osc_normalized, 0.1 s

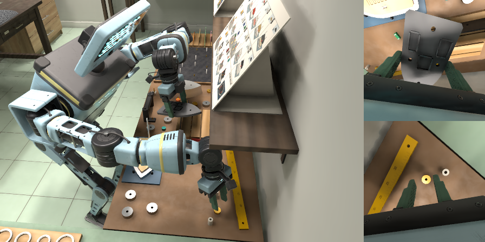R 766 -239 66, 25 -9 -96, -37 -93 0, 36. L 502 24 194, 24 -1 -97, 13 99 2, 90. Base. Camera 865 -768 862, -31 70 -65, 92 39 -1

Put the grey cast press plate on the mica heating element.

[0.000, 0.000, 0.000, 0.000, 0.000, 0.000, 0.34, -0.022, -0.030, 0.015, 0.045, 0.032, -0.180, -0.44, 0.000, 0.000, 0.000]
